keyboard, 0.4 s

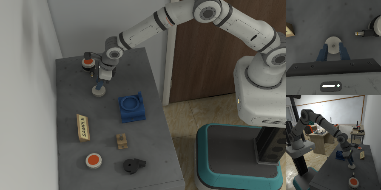R -195 1039 896, -38 93 -2, -7 -1 100, 30. Base. Camera 1094, 0 78 63, 100 0 0

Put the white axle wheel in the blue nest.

> a3 f19
